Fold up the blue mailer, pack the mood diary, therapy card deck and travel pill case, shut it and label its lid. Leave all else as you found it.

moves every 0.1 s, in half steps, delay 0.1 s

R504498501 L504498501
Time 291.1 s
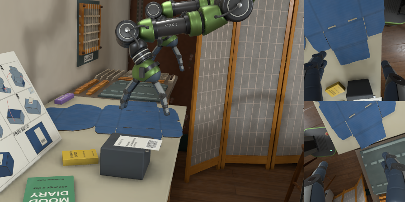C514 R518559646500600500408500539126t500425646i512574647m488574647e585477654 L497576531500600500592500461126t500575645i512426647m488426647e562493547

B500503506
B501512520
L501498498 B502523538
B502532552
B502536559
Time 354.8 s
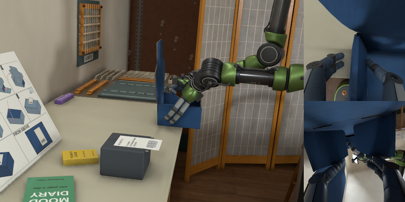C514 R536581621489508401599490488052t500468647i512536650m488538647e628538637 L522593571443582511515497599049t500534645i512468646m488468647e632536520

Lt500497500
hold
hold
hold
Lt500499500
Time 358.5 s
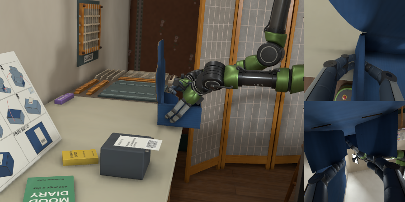C514 R536581620489508401599490488053t500468647i512538650m488538647e628538637 L521594569440580511513497599004t500517642i512497645m488496645e633536519

Li500524486
Lt500484493i500519489m500520488
L503502505t500494498i500508496m500508496
L503500505497502500500t500501500i500499500m500499500
L503500505496502502500t500502500i500498500m500498500
L502498504t500504500i500498499m500498499
L502498504496500502500t500504500i500498499m500498499
L502494501496500502500t500514502i500481500m500481500
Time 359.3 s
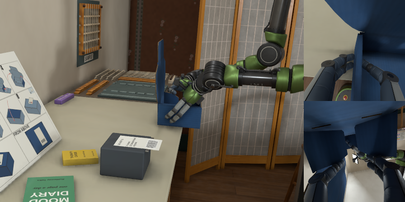C514 R536581621489508401599490488053t500468647i512537650m488538647e628538637 L521594570440579509514499599013t500522642i512492646m488492646e633536519

L500478500497500495500t500527503i500472500m500472500
L498460499497500488500t500535502i500465500m500467500
L496444499498500480500t500532499i500479500m500479500
L497438498496500476500t500523497i500490500m500490500
L497436498496500476500t500509499
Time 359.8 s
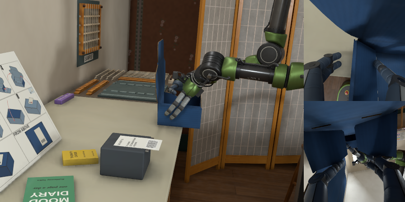C514 R536581621489508401599490488053t500468647i512537650m488538647e628538637 L521586570447584508514500599085t500562644i512459646m488459646e630537520

L497438495496500476500t500493501
L509450482494498478500t500487502
L523464464489496481500t500486502
L537476450488496483500t500489501
L539482447488496486500t500491500
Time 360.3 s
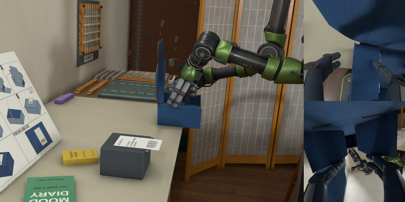C514 R535581621489508401599490488052t500468647i512537650m488538647e628538637 L523577566459591503513503599076t500552645i512459646m488459646e625537522

L529488459490496490500t500492500
L516494477t500494500
hold
hold
L500500500
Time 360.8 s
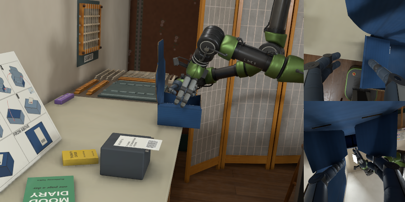C514 R536581621489508401599490488052t500468647i512537650m488538647e628538637 L528575560464593498512507599066t500542645i512459646m488459646e628537522

hold
L500506500
L500518500
L500528500
L500530500
L500528500
L500528500
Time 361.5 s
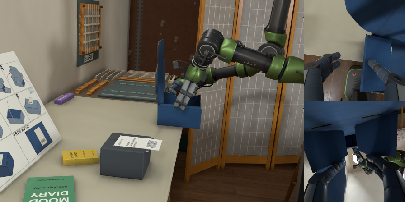C514 R536581621489508401599490488053t500468647i512537650m488538647e628538637 L528578560463593498512507599065t500541645i512459646m488459646e629537522

L501530498
L500530497
hold
Lt500503502
L501520496
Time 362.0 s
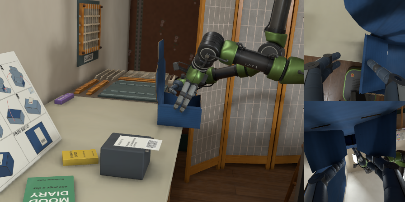C514 R536581621489508401599490488053t500467647i512536650m488538647e628538637 L528579560463593501512504599064t500540644i512459646m488459646e629537522

L501506496
L501490496t500504502
L500476497
L500468500t500502501
Lt500499500
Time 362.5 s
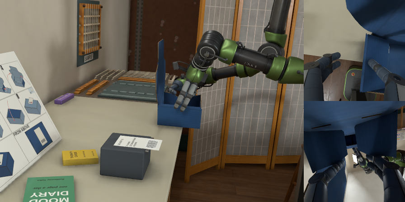C514 R535581621489508401599490488052t500468647i512537650m488538647e628538637 L528577560464593499512506599068t500544646i512459646m488459646e628537522

L502486501
Lt500498499
hold
hold
hold
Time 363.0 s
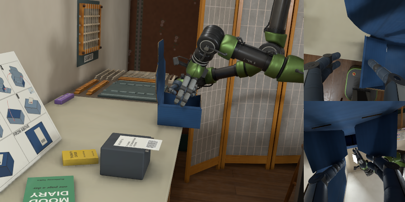C514 R536581621489508401599490488052t500468647i512537650m488538647e628538637 L528574560464593498512507599066t500542645i512459646m488459646e628537522

L495494516t500503500i500497500m500497500
L490492533t500512500i500488500m500488500
L488502544t500520500i500480500m500480500
L487518546t500523500i500475500m500475500
L488532541t500518500i500482500m500482500
L490542535500500500500
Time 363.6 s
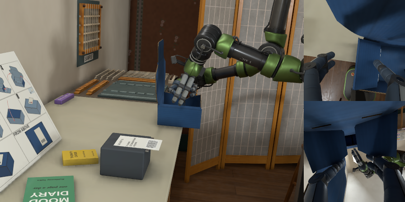C514 R536581621489508401599490488052t500468647i512537650m488538647e628538637 L526575567464593497512508599108t500563646i512437647m488437647e623538522

L494548531
L496550525499500502500
L496554518
L499556512
L500558510500500500500
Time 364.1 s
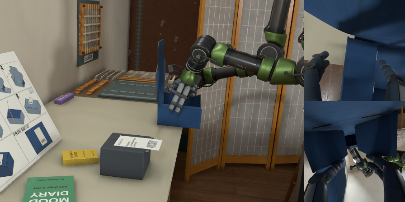C514 R536581621489508401599490488052t500468647i512537650m488538647e628538637 L525585572463593496511508599121t500570646i512431647m488431647e621538522

L501556508
L501550506
R501506498 L502542501
R501498498 L500536500
R503486502 L500532500
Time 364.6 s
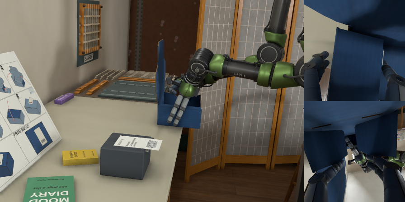C514 R536581621489508401599490488052t500468647i512537650m488538647e628538637 L525595574464593496511508599121t500570646i512431647m488431647e621538522

R510472520501502508500 L500522500
R516460541502502517500i500498500
R518454558503500522500i500498500
R519456560503500522500
R514470544
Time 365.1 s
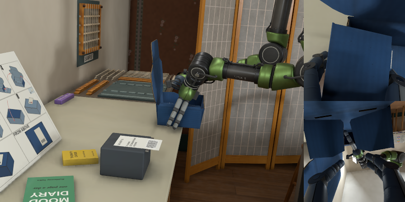C514 R538575627487509401599499487052t500467647i512535650m488538647e630538636 L524597574463593499512506599121t500570646i512431647m488431646e621538522

R509484525501500508500
hold
hold
Lm500501500
hold
hold
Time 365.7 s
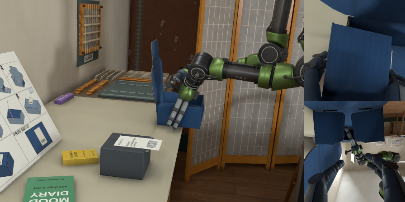C514 R540572631487509401599504487052t500467647i512534650m488538647e630538636 L524597574463593499512506599121t500569646i512431647m488432646e621538522

hold
R499500502 Lt500501500m500501501
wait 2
R515490540510480523500t500494498i500503496m500499499
R531480580521460544500t500486498i500512496m500507499
R541472616533444562500t500478499i500520497m500516500
R546472625542444566500t500474500i500526499m500524500
R550478628555464563500t500474500i500528500m500523501 Lt500500499
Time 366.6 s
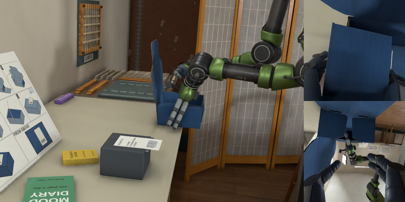C514 R545569644504521402596528510079t500451646i512547647m488547647e619537646 L524597574463593499512506599121t500570646i512431647m488431647e621538522

R552486628566490559500t500473496i500528496m500525497
R553500620576508555500t500472490i500528490m500528490
R549514609583514550500t500471485i500528485m500531485 L504516498t500501500
R542526599588510546500t500475483i500526484m500528483
R536532594592502542500t500483488m500519488
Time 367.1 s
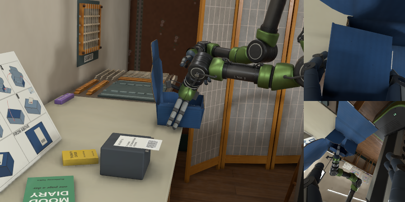C514 R555569669492566425579550535126t500409636i512589637m488589638e624537645 L524597574463593499512506599122t500570645i512431647m488431647e621538522

R532536589594490536500 Lt500500501
R530540585593480527500
R528552578590466518500
R524566570585456511500
R516592554568446500500
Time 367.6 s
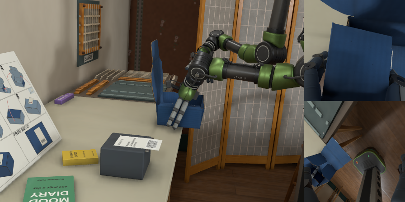C514 R561577686478594473565534568126t500397626i512602629m488602629e629538639 L524597574463593499512506599121t500570645i512431647m488431647e621538522

R510616536548442494500
R504636518520448488500 Lm500502500
R500646510500458484500
R498652503491474485500
R500646497
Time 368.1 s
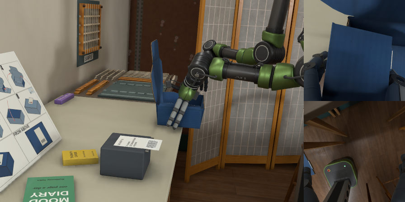C514 R564605694488599495533509594126t500397626i512602629m488602629e624537645 L524597574463593499512506599121t500570645i512431647m488433647e621538522

R499604479
R496554459500500500500 Lm500499500
R493516444
R494502439
R496500456
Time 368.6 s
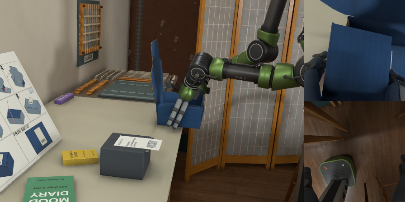C514 R563621689491599492530510595126t500397626i512602629m488602629e623537646 L524597574463593499512505599121t500569646i512431647m488432646e621538522

hold
R498500493
Lm500501500
hold
Lm500501501
R505482497499500502500t500510507i500490506m500490506 Lm500501501
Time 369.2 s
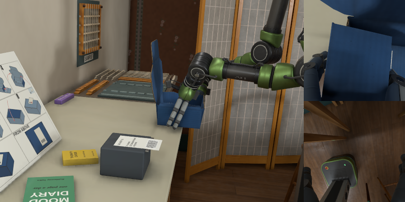C514 R563621684490599492530510595126t500397626i512602629m488602629e625538643 L524597574464593499512505599121t500569646i512431647m488431646e621538522

R512450491498502506500t500513510i500487509m500487509
R513426487496502512500i500487508m500487508
R503422487496500515500t500510507i500489508m500489508
R487424487495496516500t500508505i500490506m500490506 Lt500501500
R474426487496492518500t500515509i500487508m500487508
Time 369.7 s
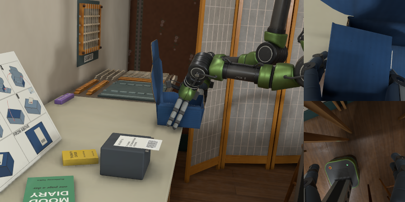C514 R563608682483598491530514594126t500412638i512586640m488586640e629538637 L524597574463593499512506599122t500570645i512431647m488431647e621538522

R466422481495488519500t500514508i500486507m500486507
R461418475496486522500t500512505i500488505m500488505 Lm500502500
R457418464493484525500t500512502i500489503m500489503
R453420453490484525500t500512500i500488501m500488501
R452426442489482524500t500511499i500488500m500488500 Lm500501501
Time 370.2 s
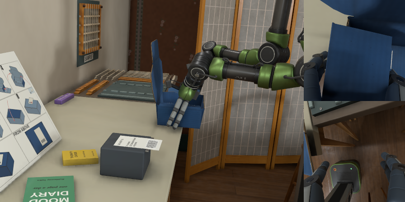C514 R555592676469594485517521596117t500434646i512567647m488568647e631538636 L524597574463593499512506599121t500570646i512431647m488432646e621538522

R451432433490482520500t500510500i500489500m500489500
R452442429489482514500t500511500i500489500m500489500
R454452426490486510500t500511500i500489500m500489500
R456462427489490504500t500510500i500489500m500489500 Lm500501500
R458470427490494503500t500510500i500489500m500489500
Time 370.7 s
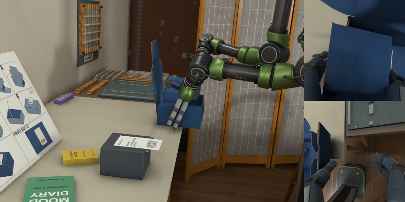C514 R545580662462589475504529596082t500451646i512550647m488550647e631538635 L524597574464593499512506599121t500570645i512431647m488432647e621538522

R460478428492496501500t500511500i500489500m500488500
R462486432493496502500t500511500i500488500m500488500
R464492436493498502500t500510500i500488500m500488500
R467496441493498502500t500505499i500496500m500497500
R474498446493498502500t500516496i500488498m500488498
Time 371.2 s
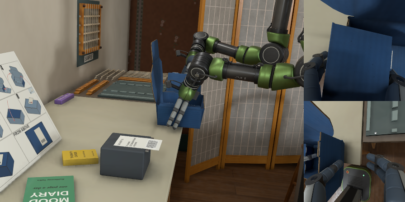C514 R537576649462587470502533594054t500465646i512536647m488536647e631538635 L524597574463593499512506599121t500570645i512431647m488432647e621538522

R481500452t500527491i500479495m500479495
R489502459494498501500 Lm500500501
R495504461t500489503i500505501m500505501
R496506463t500475507
R497508465497500500500t500470507 Lm500501500
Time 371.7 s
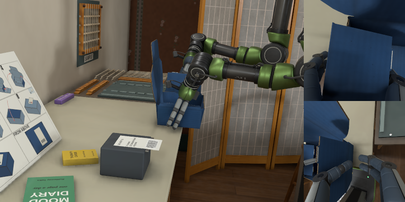C514 R534577639462586466500537593034t500475644i512526645m488526645e632538635 L524597574464593499512506599122t500570645i512431647m488431647e621538522

R496508469496500502500t500480502
R498508470496498502500
R498508470 Lm500501500
R498510470497498500500
R497514465496498499500t500493500
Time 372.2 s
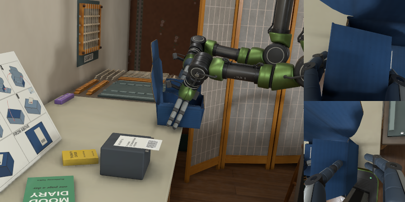C514 R533578633461585464499539592053t500462646i512532646m488532646e633538634 L524597574463593499512506599122t500570645i512431647m488431646e621538522

R495518455494498501500 Lm500502500
R494520452t500497500 Lt500500501
R494516459t500500501
R495518471506502502500t500503500 Lt500499501m500501501
R498524480516506505500t500504500 Lm500500501
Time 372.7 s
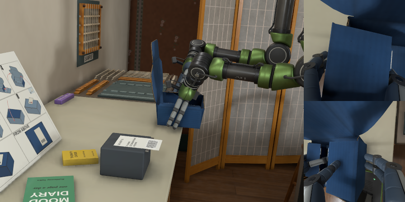C514 R532581625461584462498541591056t500459646i512532646m488532646e634538634 L524597574463593499512506599122t500570646i512431647m488432646e621538522

R500532487527512511500t500505500
R500536490536516516500t500505500 Lt500499500
R499542492539518518500t500506500
R499544492541518519500t500506500
R498544493538518520500t500506500 Lt500498500
